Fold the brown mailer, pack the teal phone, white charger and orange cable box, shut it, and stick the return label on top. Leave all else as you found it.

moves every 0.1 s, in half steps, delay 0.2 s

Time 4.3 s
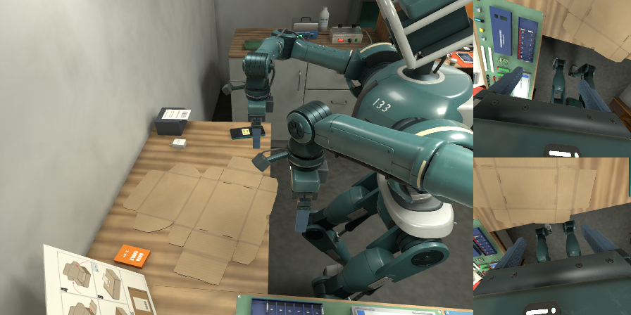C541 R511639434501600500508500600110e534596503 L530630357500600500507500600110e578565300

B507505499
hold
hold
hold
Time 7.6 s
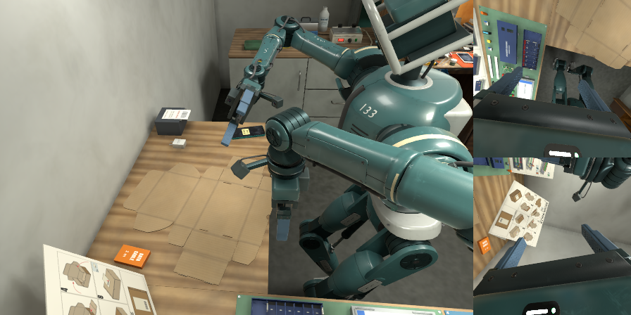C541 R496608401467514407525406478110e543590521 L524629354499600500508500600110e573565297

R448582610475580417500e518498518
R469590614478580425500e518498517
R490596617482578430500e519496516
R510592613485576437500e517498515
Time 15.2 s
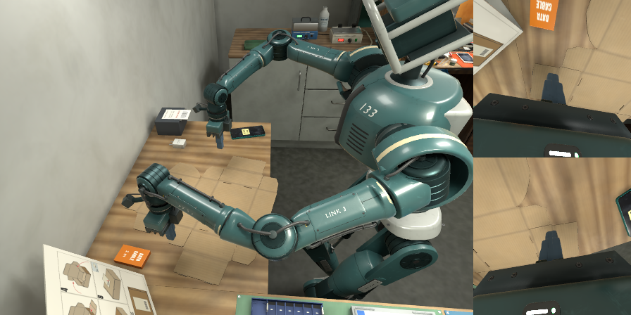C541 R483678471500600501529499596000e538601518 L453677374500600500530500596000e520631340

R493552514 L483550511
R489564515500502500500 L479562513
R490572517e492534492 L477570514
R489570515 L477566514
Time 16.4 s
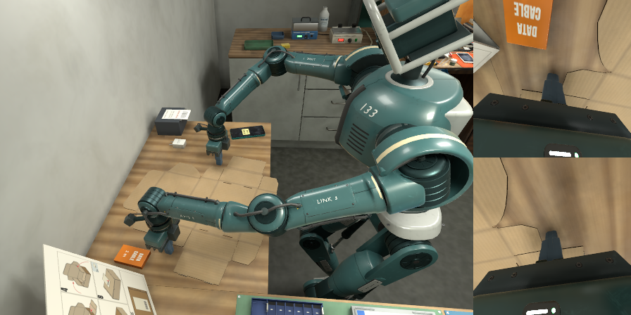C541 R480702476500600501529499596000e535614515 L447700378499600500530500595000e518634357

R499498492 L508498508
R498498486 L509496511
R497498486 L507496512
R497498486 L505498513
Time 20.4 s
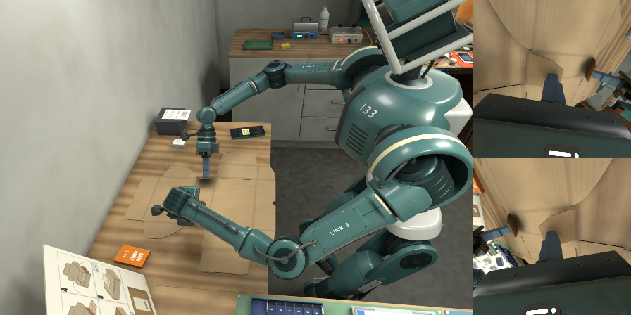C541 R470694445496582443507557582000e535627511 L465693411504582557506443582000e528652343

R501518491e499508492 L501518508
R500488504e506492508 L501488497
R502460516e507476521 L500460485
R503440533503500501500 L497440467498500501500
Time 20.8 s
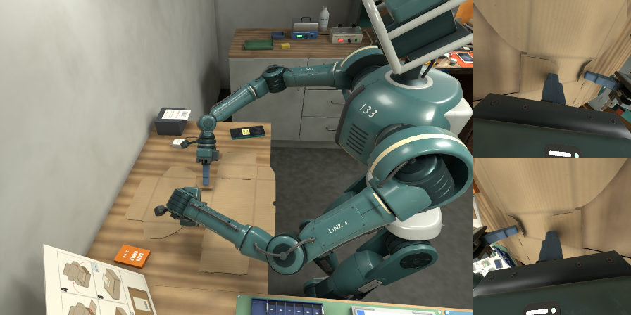C541 R471698443496582443507557582000e535628509 L465696414504582557507443582000e529652346

R509434542508500499500 L501434454494500500500
R536434535519500499500 L532432452493498503500
R566444518532500498500 L571440458492498508500
R582486499537500496500e507440517 L601472478486496514500
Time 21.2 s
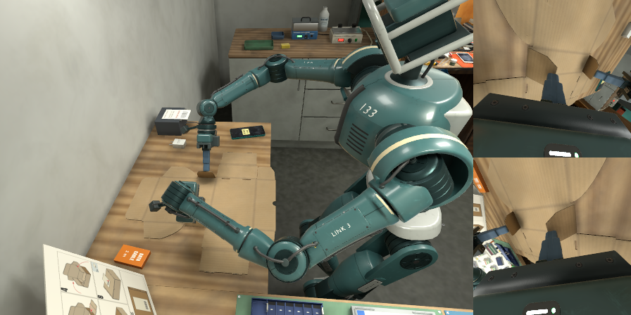C541 R472685450496585447507553584000e537621515 L466683406503584555507445583000e528649340

R580534484537500496500 L613504501482492520500
R558578483539500495500 L621524515479490524500
R526598489540500497500 L625528520480492525500
R508586494527500497500 L627530519478492526500
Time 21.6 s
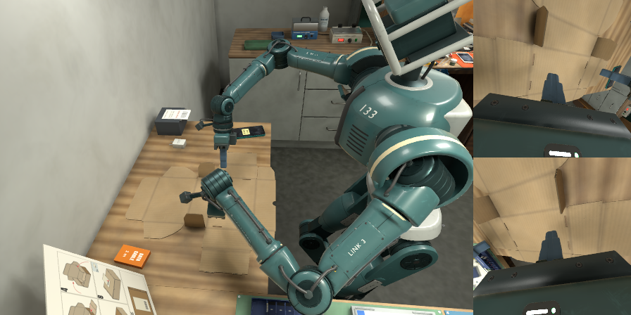C541 R489688449498597475507525596000e537610517 L491679404487589543509458590000e539654322

R502552499 L625530520478490524500
R502532504e497510493 L623526521478490524500
R504530505 L621528520480492525500
R503524503 L600548522486494519500
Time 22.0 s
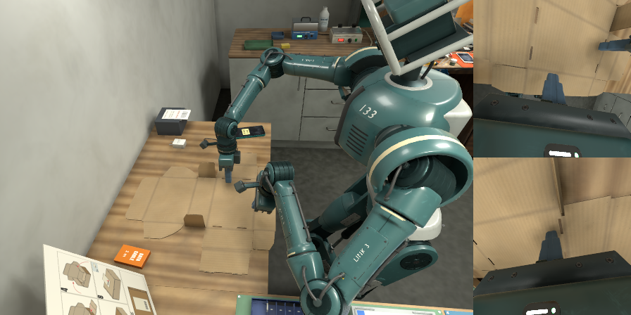C541 R491701449499599486508514599000e533614510 L518685408468591526509475596000e546662324

L574576528493496509500
L539578525
R503524503 L514560518e515514505
L502534510
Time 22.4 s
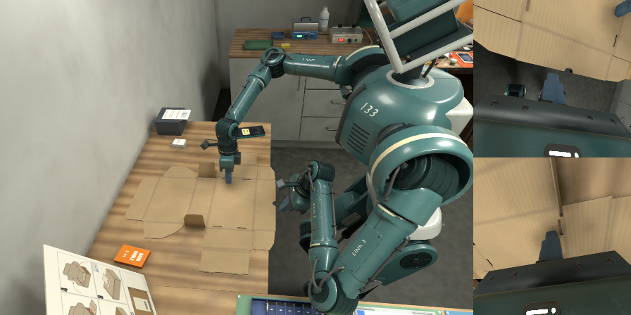C541 R491701449498599486508514599000e533614510 L535699413458589519508483598000e554670331

L497514503
hold
hold
hold
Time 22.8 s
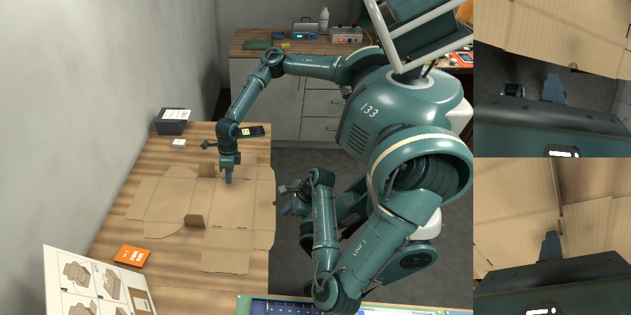C541 R491701449498599486508514599000e533614510 L535703415458589519508482598000e554671331

hold
hold
L496500502
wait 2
L472500501
L451498501
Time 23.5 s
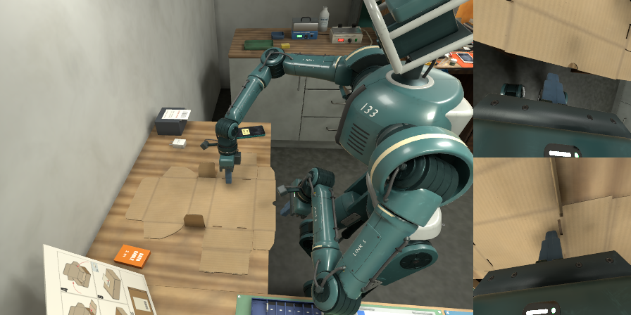C541 R491701449498599486508514599000e533614510 L535703415459589519508482598000e554671331

L461488501
L483476501
L484466504
L481466506
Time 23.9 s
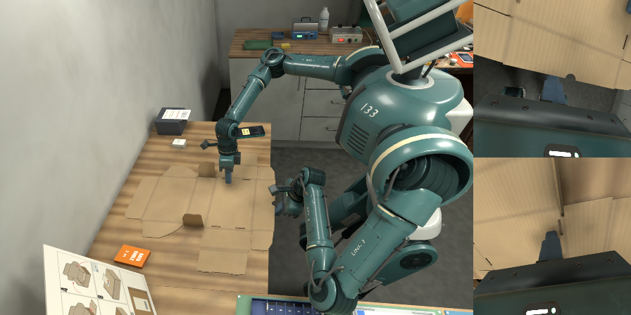C541 R490701449498599486508514599000e533614510 L529702414460589519508483598000e552669331

L476464505
L476464505
L472464505
L468466507e472484510
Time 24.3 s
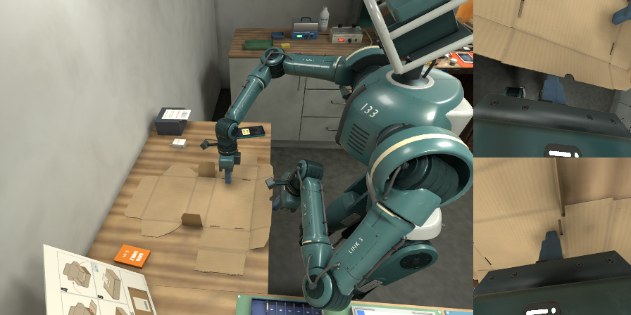C541 R490701449498599486508514599000e533614510 L526695414460590519508483598000e549668332

L464470506e473482509
L459476506
L453482506
L450488505
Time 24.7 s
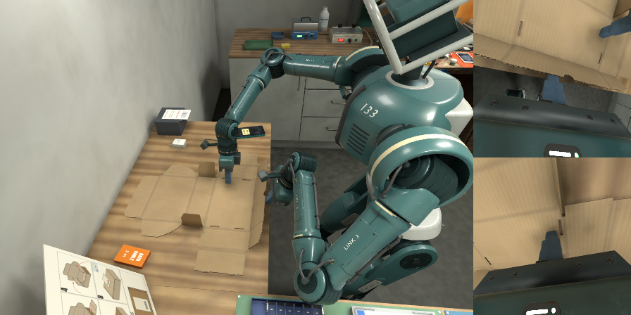C541 R490701449498599486508514599000e533614510 L520688415459589519508483598000e543665334

L448498506507500501500
L448504506513500501500
L451512503517500499500
L457518505516500498500
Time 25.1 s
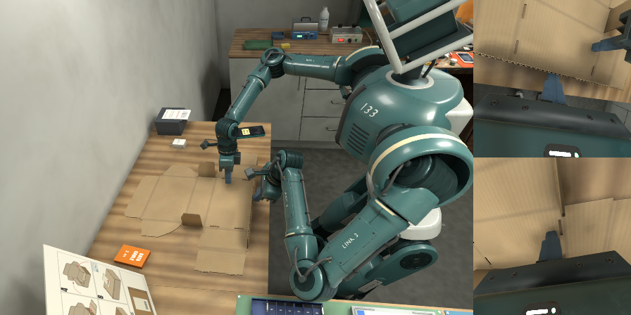C541 R490701449498599486508514599000e533614510 L510686417459588524508478597000e542663333

L463522504515500494500
L468524502511502491500
L477526501505504487500
L481528501500506485500
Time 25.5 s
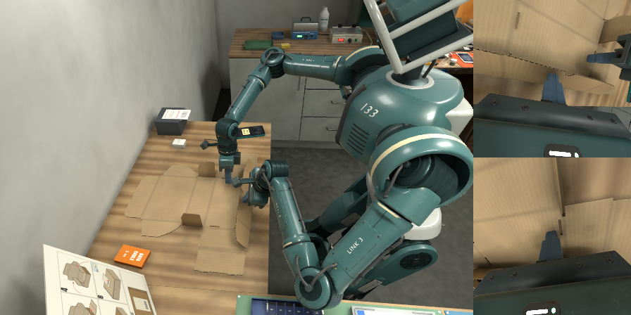C541 R490701449498599486508514599000e533614510 L502690417463587534508467594000e544663330

L485528500498504486500
L489526500498502490500
L499510498496496506500e501500497
L514490498494492522500e505502496
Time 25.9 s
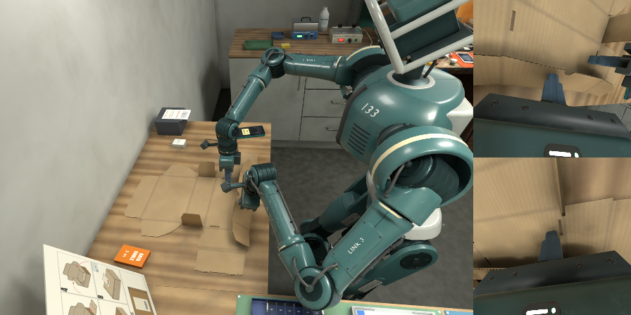C541 R490701449497599486508514599000e533614510 L501691417472589536508465593000e543662330

L534476494487492521500
L552472494479496511500
L559482495478498505500
L561494490481500501500
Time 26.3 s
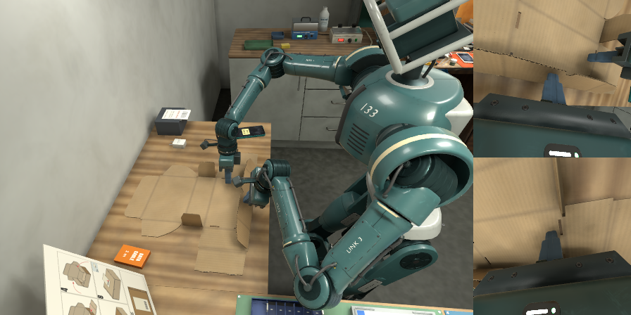C541 R490701449498599486508514599000e533614510 L506688417460587529508472596000e543662330

L555504465484502493500
L547510440483502485500
L532518424483502481500
L517524421483502481500
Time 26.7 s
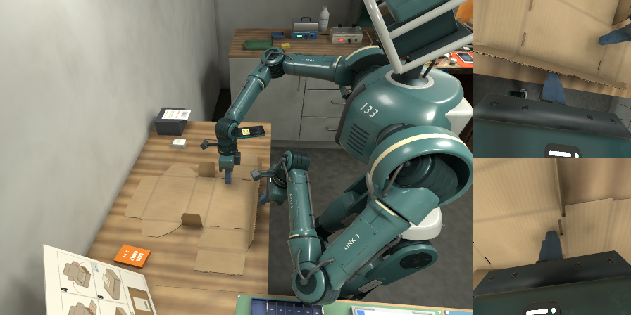C541 R490701449498599486508514599000e533614510 L518687411462591517508485599000e542663333

L508530419483502481500e518476439
L501532424486502482500
L499528440488500486500
L499518461492500490500
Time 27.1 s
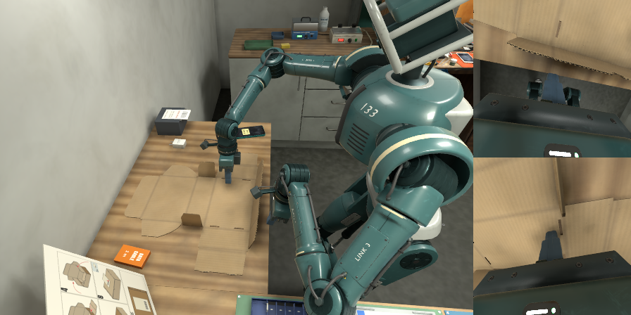C541 R490701449498599486508514599000e533614510 L522692394475597506508496600000e547660321

L497508482
hold
hold
hold
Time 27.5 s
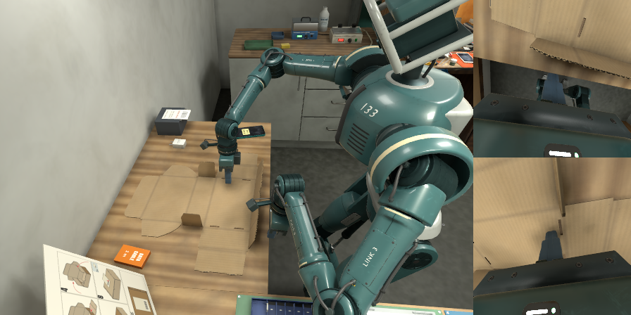C541 R490701449498599486508514599000e533614510 L522695387480598502508500600000e550657315

hold
L472502485500504500500
L444502473500506500500
L427498480500504500500
L421494498
L424492516
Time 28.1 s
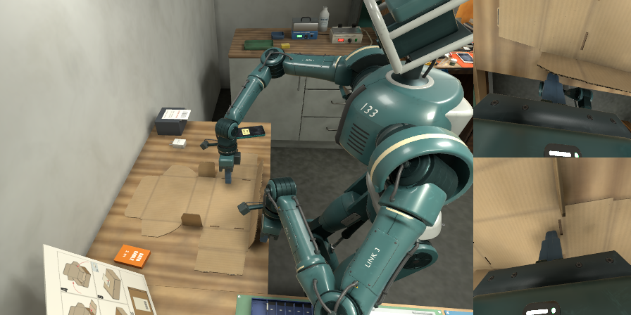C541 R490701449498599486508514599000e533614510 L512695383480598502511500599000e548654312

L431492533502500499500
L448490552513500499500
L468490565525500498500
L486494566529500497500
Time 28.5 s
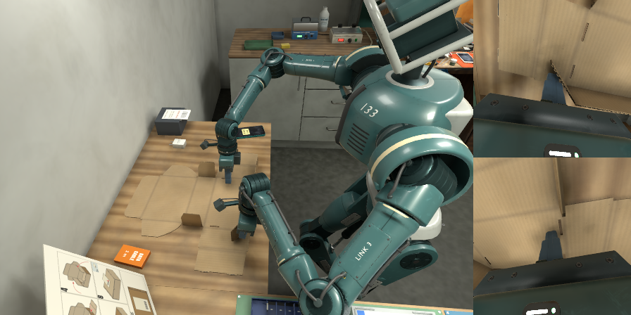C541 R490701449498599486508514599000e533614510 L500694388481598504511498599000e543654318

L500500558526500496500
L515502552526500496500e510514502
L528504547524500496500
L537504537514500498500
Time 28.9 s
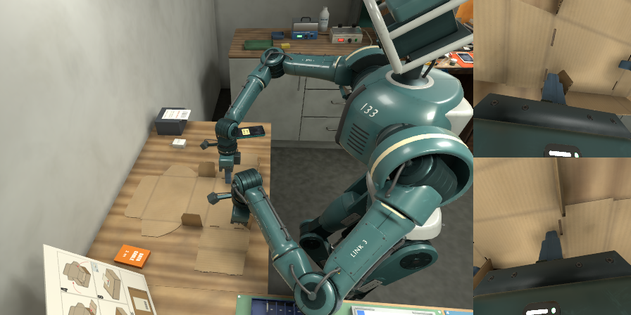C541 R490701449498599486508514599000e533614510 L498692401484596523511478597000e541657324

L539502527
L533502517
L519502505
L482496488
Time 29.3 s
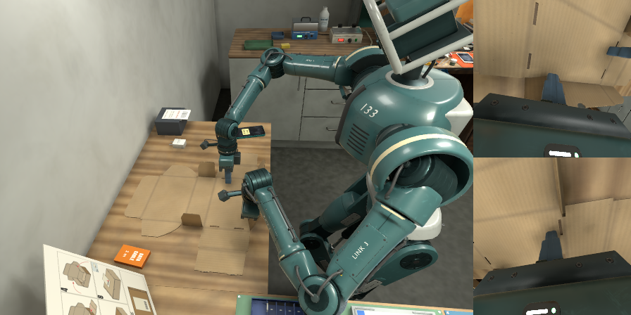C541 R490701449498599486508514599000e533614510 L506692408484593532511470595000e544660324

L447490472496500500500
L444480454484500502500
L454474441472500501500
L452478446469502493500
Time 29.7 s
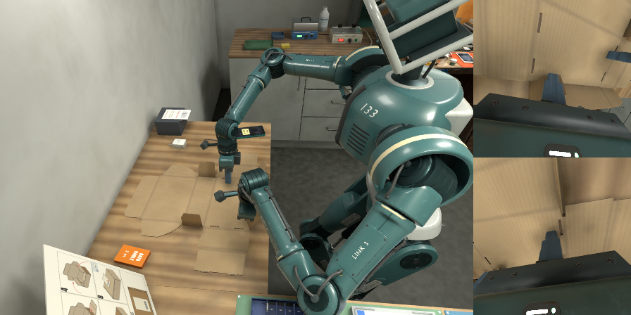C541 R490701449498599486508514599000e533614510 L500691404484594529511472595000e543658324

L442488459473504481500
L436500481484504476500
L434508503493502477500
L458520541
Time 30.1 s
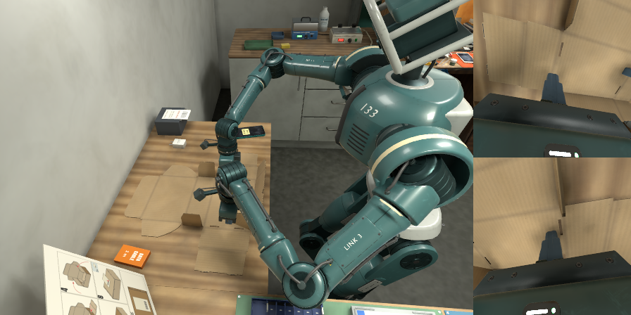C541 R490701449498599486508514599000e533614510 L489687394492599510511490599000e535651326

L494530574498500496500
L531538580
R506520504 L554540562
R506498504 L542538534
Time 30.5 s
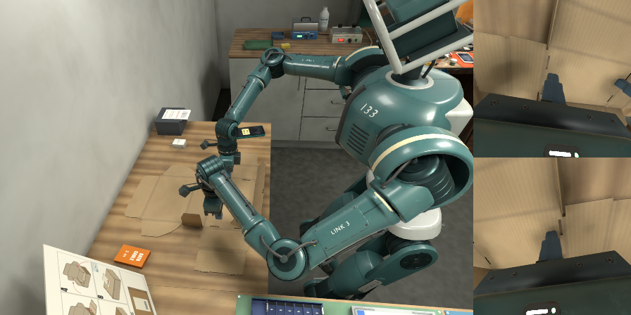C541 R490701449498599486508514599000e533614510 L484691404501600508511491599000e528649339

R505468502 L522534512
R506420500503500503500 L509530501
R517390499508502508500e511428517 L507528495
R552408507511504511500e522428528 L504522494
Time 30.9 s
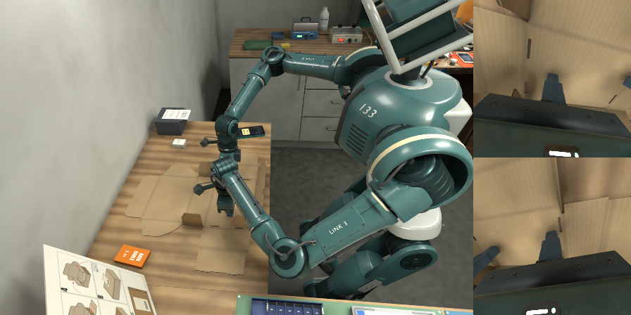C541 R491696449499599487508513599000e533613511 L491699411501600508511492599000e531655343

R589440515511504511500e534446540
R613464523511502511500e541462548
R618478525511502511500e539474542
R622500528510504509500e534488536
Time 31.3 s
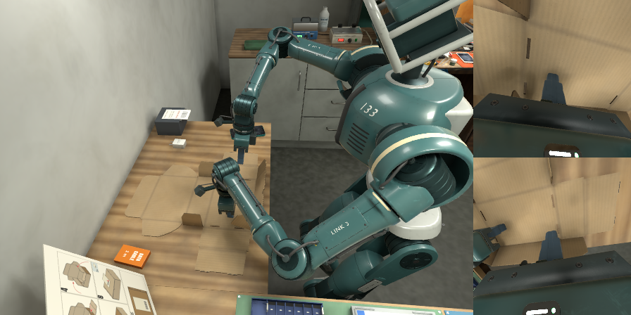C541 R504678451490599494509507599000e538599518 L492700411500600509511491599000e532655343

R611526528510504509500e521504524
R578568522507502506500e500536506
R539598512503500503500e484558492
R517590504502500499500
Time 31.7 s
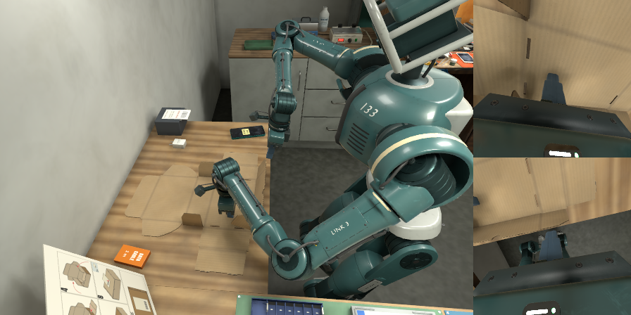C541 R529680457481598501511501599000e545596525 L492700411500600509511491599000e531655343

R504562500
R498532501
hold
hold
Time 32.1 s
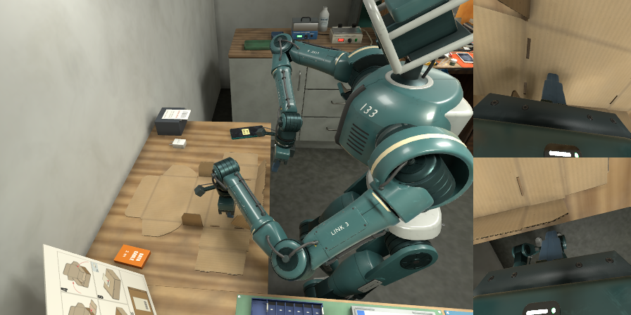C541 R533697458481598503511500599000e542608523 L492700411500600509511491599000e531655343

hold
R486500512
R469500526498502501500e526506526
R446498527e527510528
R427494522e511496511
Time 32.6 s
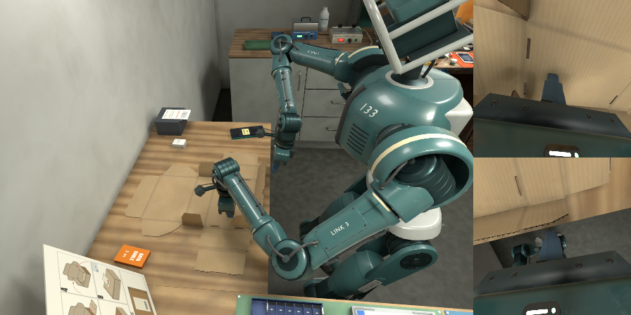C541 R532697459481598502511500599000e543607524 L492700411500600509511491599000e531655343

R419490503
R420490485498500501500
R436490461487500501500
R451490444476500504500
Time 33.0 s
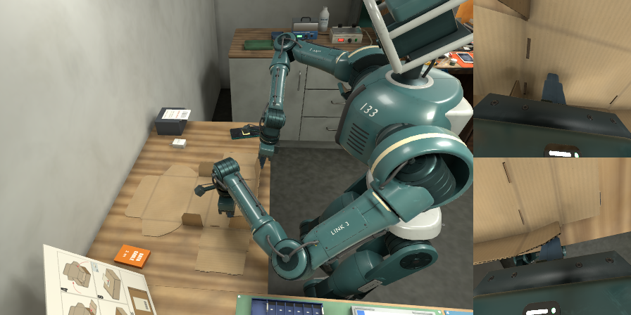C541 R516695463481598502512500599000e544607525 L492700411500600509511491599000e532655343

R471494441472500505500
R487498443472500505500
R503500445474500504500e500512500
R515502448477500503500e501512502
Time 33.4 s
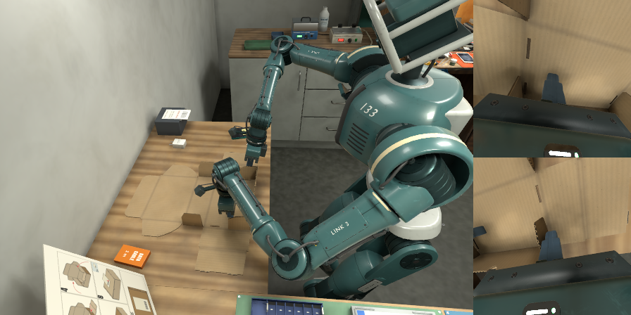C541 R508694453479597488512514598000e542609524 L492700411500600509511491599000e531655343

R525504455486498502500
R530504464
R529502475497500499500
R519500488
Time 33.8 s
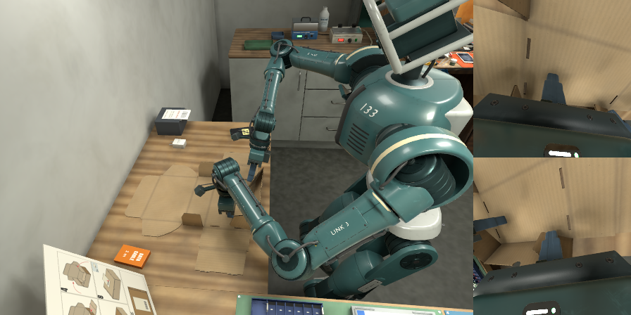C541 R510694442477594473511530595000e542612523 L492700411500600509511491599000e531655343

R487496516502500499500
R458490539506500500500
R457480559516500498500
R470474569527500493500e503456503 Le506506498
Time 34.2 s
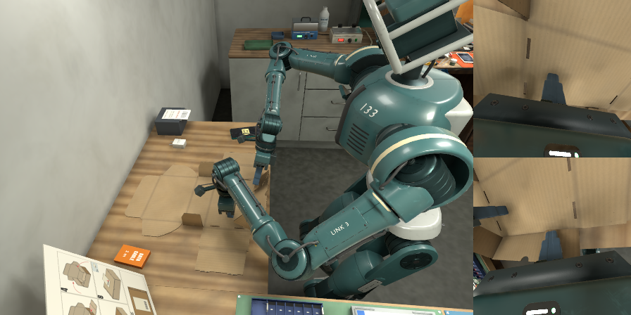C541 R513693440477593472511531595000e542613523 L492700411500600509511491599000e531655343

R464478565528498484500e491456489
R449488554522496476500
R435498536510498472500
R427504517501498476536
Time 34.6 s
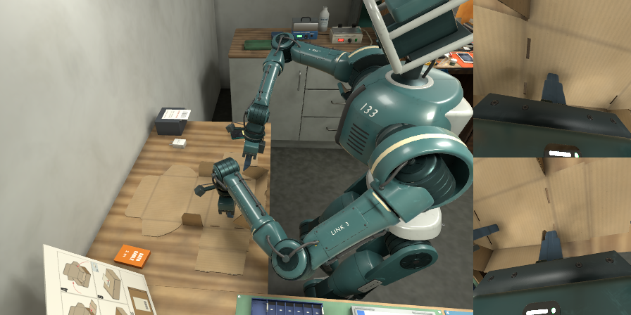C541 R505689454483598488512515598000e542605524 L492700411500600509511491599000e531655343

R415506498503498486500
R401504487507500495500
R392504490511500500500e454516420
R396504504511500500500e459512417
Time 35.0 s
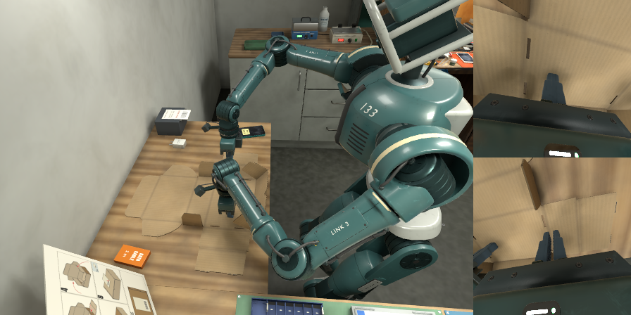C541 R487689458500600493511507599016e533608511 L492700411500600509511491599000e531655343

R419504508507500501500e473514435
R447502507505500502500
R472502505
hold
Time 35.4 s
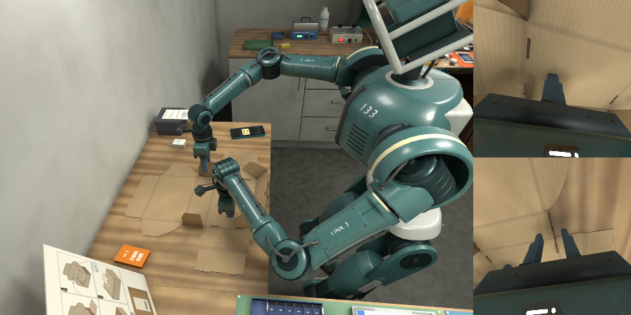C541 R469690457501600498512502599036e527610499 L492700411500600509511491599000e531656343

hold
hold
hold
hold
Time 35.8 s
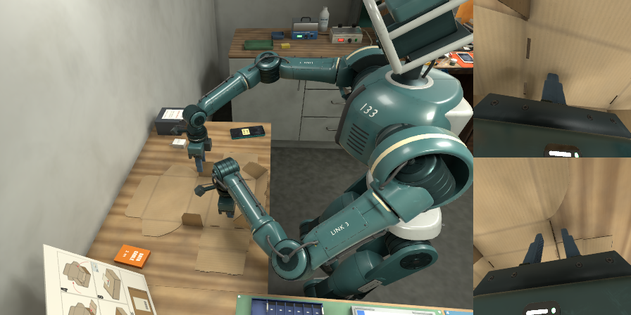C541 R466690458500600500512500599036e526611496 L492700411500600509511491599000e531655343

R496502502
hold
R497504499
hold
hold
